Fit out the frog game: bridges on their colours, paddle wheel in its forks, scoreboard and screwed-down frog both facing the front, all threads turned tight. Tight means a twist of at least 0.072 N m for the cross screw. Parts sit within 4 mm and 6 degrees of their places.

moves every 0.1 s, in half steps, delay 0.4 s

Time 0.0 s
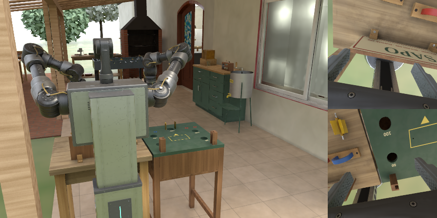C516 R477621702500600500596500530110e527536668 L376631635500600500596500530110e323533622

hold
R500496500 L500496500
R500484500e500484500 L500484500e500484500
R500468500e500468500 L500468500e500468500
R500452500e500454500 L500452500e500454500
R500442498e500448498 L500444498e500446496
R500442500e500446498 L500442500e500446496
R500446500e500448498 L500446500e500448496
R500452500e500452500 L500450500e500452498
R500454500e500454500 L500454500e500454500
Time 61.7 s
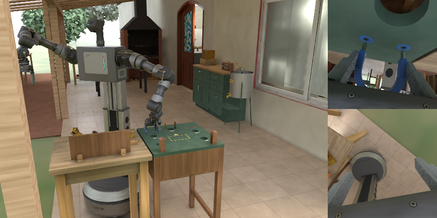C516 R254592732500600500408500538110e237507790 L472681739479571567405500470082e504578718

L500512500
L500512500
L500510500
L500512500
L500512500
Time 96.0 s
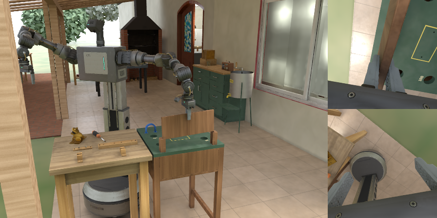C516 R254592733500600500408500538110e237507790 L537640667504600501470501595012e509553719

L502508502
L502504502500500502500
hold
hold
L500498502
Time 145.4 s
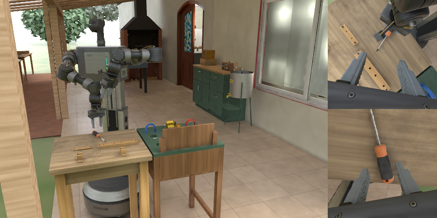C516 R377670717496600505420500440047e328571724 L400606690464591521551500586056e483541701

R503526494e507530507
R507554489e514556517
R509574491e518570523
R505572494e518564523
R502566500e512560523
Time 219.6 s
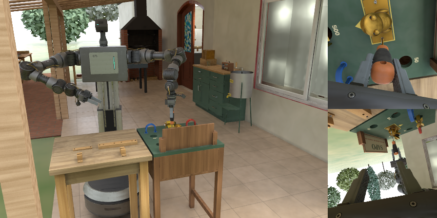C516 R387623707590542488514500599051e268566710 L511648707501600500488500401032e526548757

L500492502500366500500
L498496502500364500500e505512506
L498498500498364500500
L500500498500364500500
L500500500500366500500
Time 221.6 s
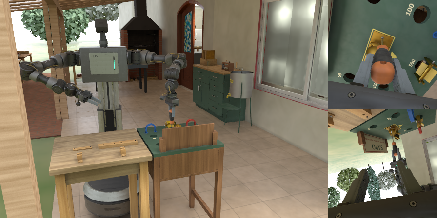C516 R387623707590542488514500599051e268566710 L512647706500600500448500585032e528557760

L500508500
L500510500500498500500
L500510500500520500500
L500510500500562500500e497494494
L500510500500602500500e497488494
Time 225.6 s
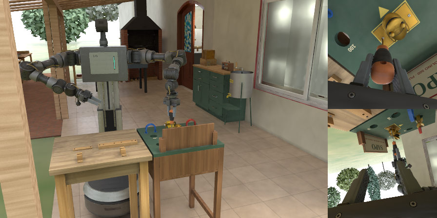C516 R387623707590542488514500599051e268566710 L511648707500600500586500449032e527552759

L500500500500364500500
L500500500500366500500
L500500500500366498500
L500500498500364500500e500500498
L500500500500364500500
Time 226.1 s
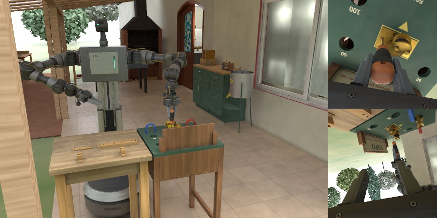C516 R387623707590542488514500599051e268566710 L511648707500600500584500555032e528555760

L502498500500364500500e500494502
L500498500500364500500
L500498500500362500500e500496498
L500500502500364500500
L500498500500366500500e500496502
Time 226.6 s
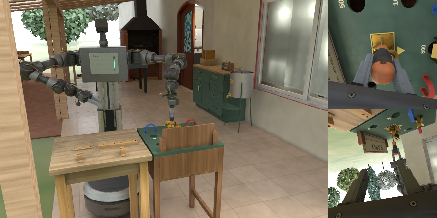C516 R387623707590542488514500599051e268566710 L512648706500600500489500599032e528557760

L500502502500374500500e500494502
L500504500500414500500
L500510500
L500510500500498500500
L500510500500520500500
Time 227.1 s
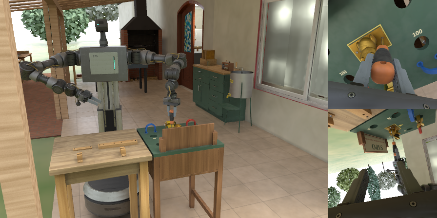C516 R387623707590542488514500599051e268566710 L512648707500600500406500534032e528557761

L500510500500562500500
L500510500500602500500e498490496
L500510500500628502500e498488498
L500510500500634502500e499486494
L500510500500636500500
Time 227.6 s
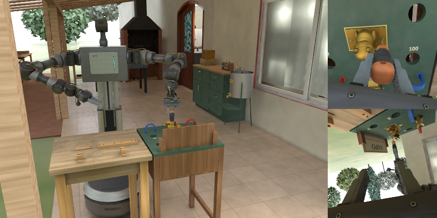C516 R387623707590542488514500599051e268566710 L512649707500600500400500501032e528557760

L500510500500634500500
L500510500500636500500
L500510500502636502500
L500510500502636502500
L500510502500634502500
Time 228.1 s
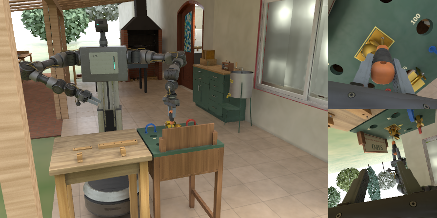C516 R387623707590542488514500599051e268566710 L512649706500600500442500582032e527554759

L500510502500634502500
L500510502500636502500e495488494
L500510502500636500500e495488494
L500510502500636500500e500498500
L500510502500636500500
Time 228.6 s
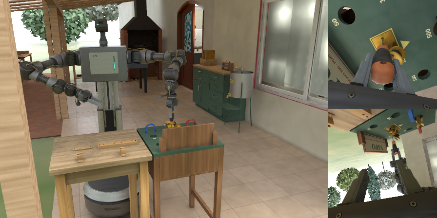C516 R387623707590542488514500599051e268566710 L511649706500600500546500589032e527551758

L502512502502636502500
L502512502502636502500e502502500
L502512502500636502500
L502512502500638502500
L502512502502636502500e502508502
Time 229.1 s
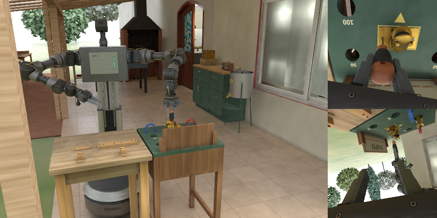C516 R387623707590542488514500599051e268566710 L511649707501600500600499500032e526549757

L502512500502636500500e502512502
L502512500502628500500e502506502
L502512502500586502500e500498500
L502512502500540502500
hold
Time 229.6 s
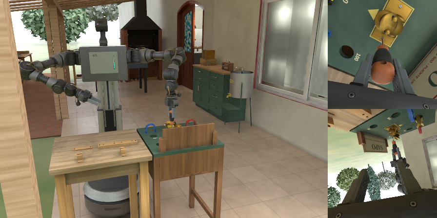C516 R387623707590542488514500599051e268566710 L511649707501600500545499411032e526548757

hold
hold
L500502502500452500500
L500496502500404502500
L500494500500372502500
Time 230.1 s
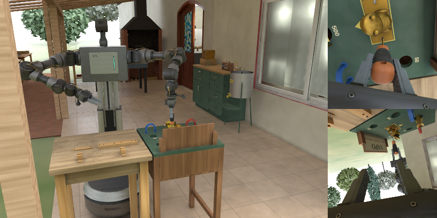C516 R387623707590542488514500599051e268566710 L511649707500600500487500401032e526548757

L500494500500366502500
L498496500500364500500
L498498500500366498500e502510502
L498500500500366498500
L500500498500366500500
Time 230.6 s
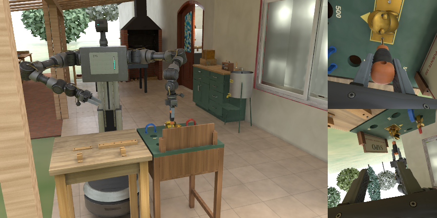C516 R387623707590542488514500599051e268566710 L512648707500600500536500407032e527550758

L500500500500366500500
L500500500500364500500
L500498500500364500500e502510500
L500498500500366500500
L500500500500364500500
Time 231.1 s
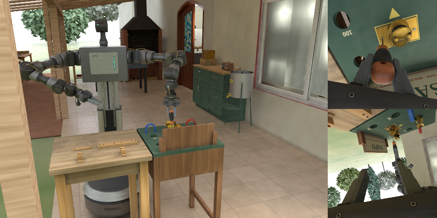C516 R387623707590542488514500599051e268566710 L511648707500600500600500491032e528553759

L500502500500366500500
L502500500500366500500e502504500
L502498500500364500500e500492500
L500498500500364500500
L498498500500364500500
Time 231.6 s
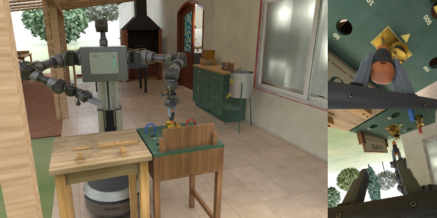C516 R387623707590542488514500599051e268566710 L511648707500600500552500585032e528557760

L500502502500364500500e502502498
L502500500500364500500
L502498500500366500500e500498500
L500500500500372500500e500498496
L500506502500414500500
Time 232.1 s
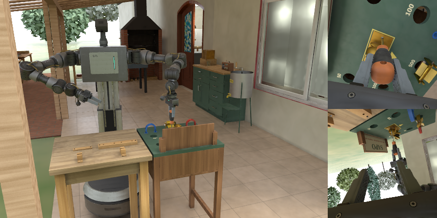C516 R387623707590542488514500599051e268566710 L511648707500600500447500585032e528558761

L498510500
L500510500500498500500
L500512500500520500500
L500510500500556500500e498492496
L500512500500594500500e497488494
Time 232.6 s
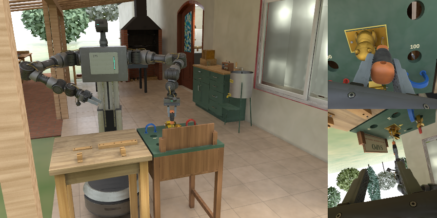C516 R387623707590542488514500599051e268566710 L512648707500600500400500500032e528557761

L500512500502618500500
L502512500502622502500
L502510500502624502500
L500510500500624502500e500490496
L500510502500624500500e500490496
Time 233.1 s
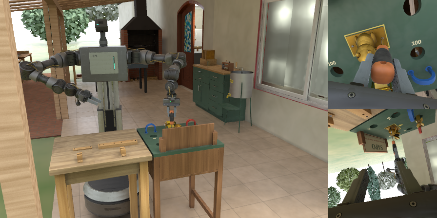C516 R387623707590542488514500599051e268566710 L511649707500600499404501528032e528556760

L500510502500624500500e498496498
L500510500502624500500e499496494
L500510500502622500500e495492492
L500510502500624502500e498488496
L500510502500624502500
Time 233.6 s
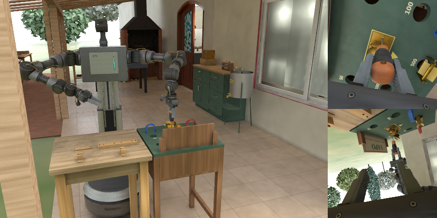C516 R387623707590542488514500599051e268566710 L511649706500600500471500596032e527553759

L500510502500624502500
L500510502502624500500
L500510502502624500500
L500510502502616502500e500504500
L502510502500580502500e500504502
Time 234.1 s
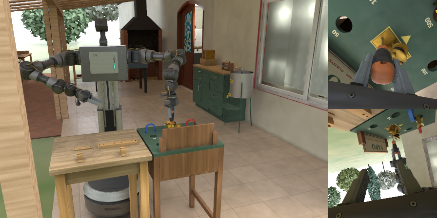C516 R387623707590542488514500599051e268566710 L511649707500600500564500577032e527550758

L502510502500540502500e502508504
Le500502500
hold
hold
hold
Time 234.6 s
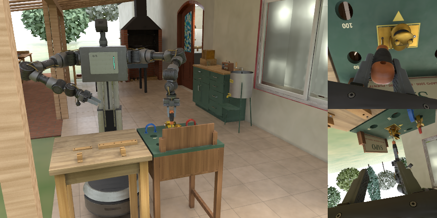C516 R387623707590542488514500599051e268566710 L511649707501600500600499497032e526549757

L496484500
L486460501500500502500
L450448500503484508500
L410448502503464512500
L382466502505452514500
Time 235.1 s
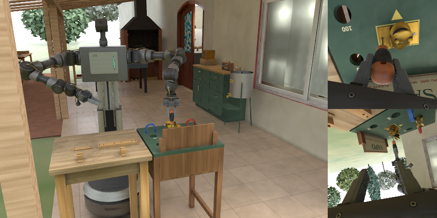C516 R387623707590542488514500599051e268566710 L511649707501600500600499493032e526549757

L371474497507448513500
L371478495509446515500e475496462
L373478497509446515500e473496462
L371474499509446515500e468498461
L368472501511446515500e464502457
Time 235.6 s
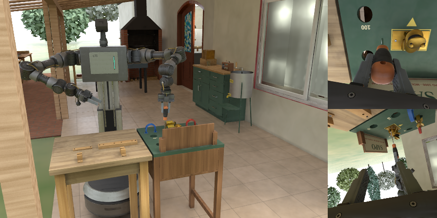C516 R387623707590542488514500599051e268566710 L497640707494600500599505512032e525546756

L367472499513446515500e462504455
L369474497513446515500e460504455
L371474497515448515500
L371474497517448515500
L371474499519448514500
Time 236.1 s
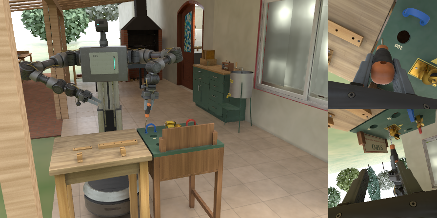C516 R387623707590542488514500599051e268566710 L467634706482598503584514553032e518546746

L369472499519448514500
L371472499519450512500e440508453
L377474499519452512500e440506457
L394478499519458510500e445506463
L420484499515468509500e460510473
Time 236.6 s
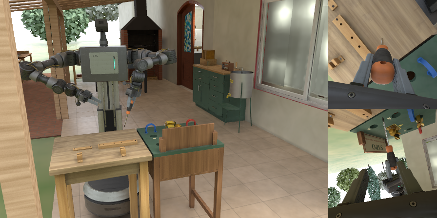C516 R387623707590542488514500599051e268566710 L436628705469595505551513585032e507547735

L456488498508482505500e475504486
L482494500504492504500
hold
hold
hold
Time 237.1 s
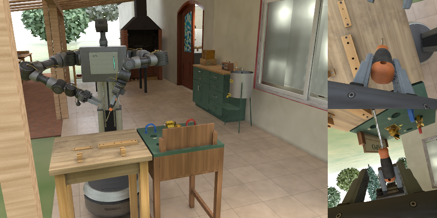C516 R387623707590542488514500599051e268566710 L409623704459591506517502598032e493549725

R524512496
R548522494 L500500500
R568532492
R570532492e572528470
R566530492
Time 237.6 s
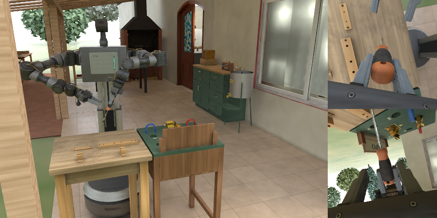C516 R387623707590542488514500599051e268566710 L407622704457590506514500599032e492550725

R554524493
R532516497
R512506499
hold
R500500500500500500460
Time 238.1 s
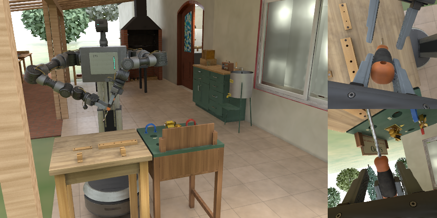C516 R401629705590542488513500599051e282572704 L407622704457590506514500599032e492550725

R500500502500500500460
R500500502500500500460
hold
R500500500500500500463
hold
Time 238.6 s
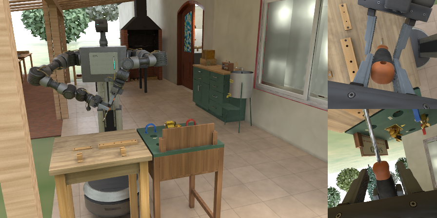C516 R405631705590542488514500599051e286574703 L407622704457590506514500599032e492550725

R500500500
hold
hold
L500500500498500500524
hold
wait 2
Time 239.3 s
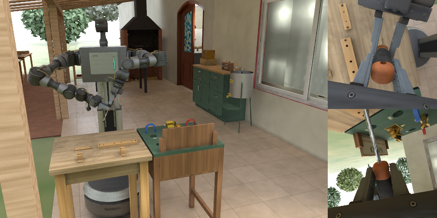C516 R405631705590542488514500599027e286574703 L407622704458590506514500599032e492550725

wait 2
L506484499
L520458496
L538430495
L554416497
R498504502508504501500 L572426502
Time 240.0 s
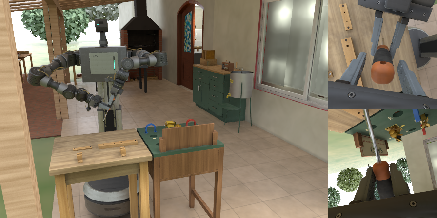C516 R405631705590542488514500599027e286574703 L407622704457590505514501599056e492550725

R494512503522510504500 L595454508
R490520505537518507500 L611480510e580484565
R490526505547524510500 L618496514e574494568
R489528507553528511500 L618500514e570496570
R487530507557532511500 L618502516e564500571
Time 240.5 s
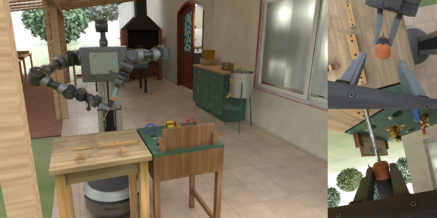C516 R405632705590542488514499599027e286574703 L416608704457590505514501599056e500541730

R485530507555534511500 L616500514
R485532507555534511500 L616500514
R484530505553536511500 L604500513e539494559
R485530507551538512500 L583502511e528486548
R485530507549540512500 L555500505e515484529
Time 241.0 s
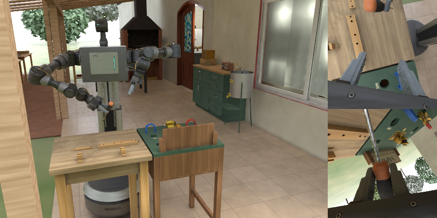C516 R402638706584554489534465587027e287573702 L444605707457590505514501599056e518539747

R483530508549540512500
R482530506549542512500e521490492 L506500499
R484530505547544514500e521494492
R484530505545544514500e523492492 L500500500
R485530507545546514500
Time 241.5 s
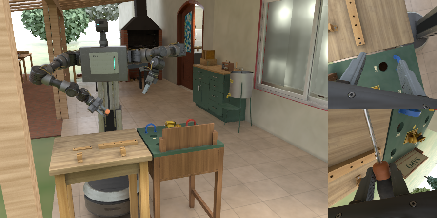C516 R399645708575566491560438551027e290572701 L466605710457590505514501599056e527538760

R485530507543548514500
R485530507541550514500
R483530508539550515500
R483530508537552515500
R485528507535552515500
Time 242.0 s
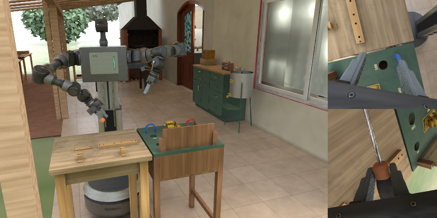C516 R395652709564577494577436500027e295571700 L467605710457590505514501599056e527537761

R485528507535552515500
R485528507533554515500e530502495
R482530506532556517500
R482528506530556517500
R485528507528556518500
